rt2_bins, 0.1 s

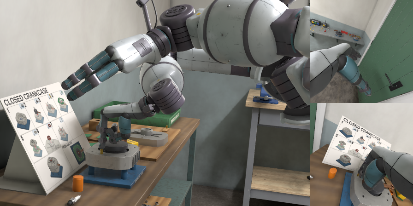R 625 142 983, 34 4 -94, 92 -21 33, 0, tips 30 54 100, 26 60 154, 9 54 93. L 531 590 1238, 79 5 -61, 9 -100 3, 119, tips 21 14 152, 30 -130 154, 6 -130 154. Base. Camera 157 1553 1380, 22 -96 -17, -97 -23 7

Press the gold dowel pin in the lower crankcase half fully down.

0 128 128 127 128 128 128 255 128 128 128 128 128 128 128 128 128 128 128 128 128 128 128 0 128 128 128 128 128 128 128 128 128 128 128 128
